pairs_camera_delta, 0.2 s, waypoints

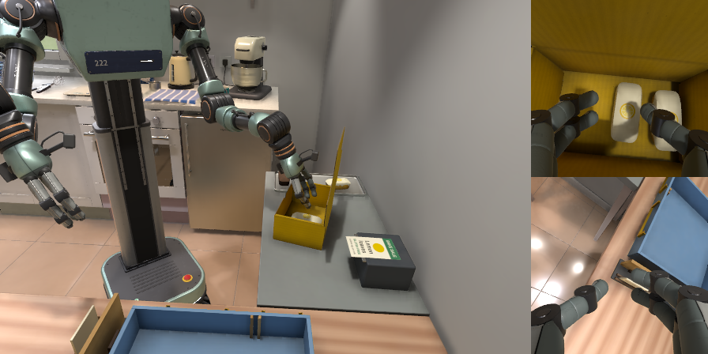R -358 70 575, 46 84 29, 46 5 -89, 23, tips 0 -21 145, 12 20 146, -12 20 146. L 127 62 917, 45 84 29, -26 44 -86, 44, tips 0 31 145, 12 -30 147, -12 -30 146. Base. Camera 562, 4 -89 -46

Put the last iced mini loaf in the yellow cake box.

R: position x=+0 y=+0 z=+0 rotation rx=-0.1 ry=+0.0 rz=+0.1 grip=+1 thumb thumb_x=+0 thumb_y=+0 thumb_z=+0 index index_x=+0 index_y=+0 index_z=+0 middle middle_x=+0 middle_y=+0 middle_z=+0 | L: position x=+14 y=-46 z=+18 rotation rx=+0.2 ry=-4.0 rz=-2.1 grip=+10 thumb thumb_x=+0 thumb_y=+7 thumb_z=+1 index index_x=+0 index_y=-6 index_z=+0 middle middle_x=+0 middle_y=-6 middle_z=+1 | base forward=+0 left=+0 turn_left=+0.0
